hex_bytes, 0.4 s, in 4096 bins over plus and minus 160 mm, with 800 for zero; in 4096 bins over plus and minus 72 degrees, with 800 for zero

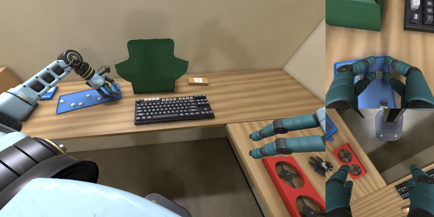R 234 219 70, 0 100 0, -91 0 42, 112, tips 19 -66 131, 19 66 131, -19 66 131, -19 -66 131. L -251 444 475, 49 87 10, 21 0 -98, 14, tips 19 16 131, 19 -15 130, -19 -15 130, -19 14 130. Base. Camera 1475, 0 77 64, 100 0 0

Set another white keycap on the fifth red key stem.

8008008008008008000008008008008008008008008008008008008007F47F580F80A8047FAEF08007D37F08008447E88008407E98007BB7EA800800800
